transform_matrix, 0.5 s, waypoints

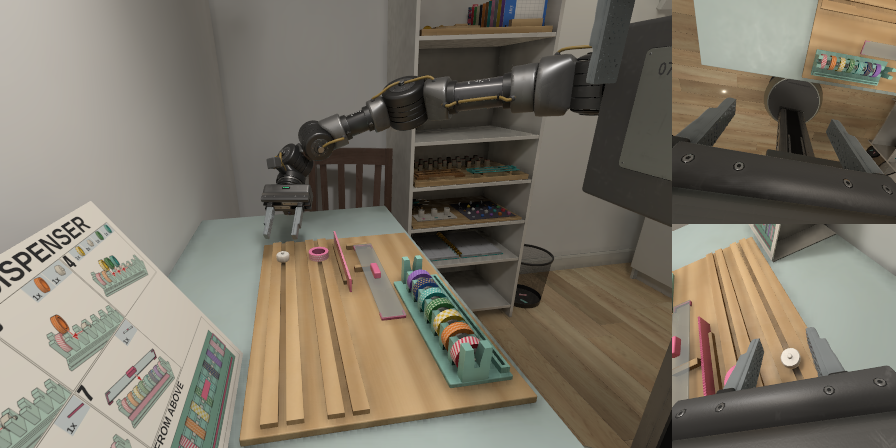R 696 -309 86, 15 80 -57, 98 -19 0, 52. L 365 174 391, 0 0 -100, 0 -100 0, 110. Camera 607 422 389, -4 -93 -37, -100 6 -4
right matrix: 0.106 0.983 0.152 0.696 0.564 -0.185 0.805 -0.309 0.819 0.000 -0.574 0.086; gripper: 0.052
left matrix: 1.000 0.001 0.001 0.365 0.001 -1.000 0.000 0.174 0.001 0.000 -1.000 0.391; gripper: 0.110

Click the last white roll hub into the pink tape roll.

right matrix: 0.106 0.983 0.151 0.697 0.564 -0.185 0.805 -0.309 0.819 0.000 -0.574 0.050; gripper: 0.016
left matrix: 1.000 0.002 0.000 0.365 0.002 -1.000 0.000 0.174 0.000 0.000 -1.000 0.391
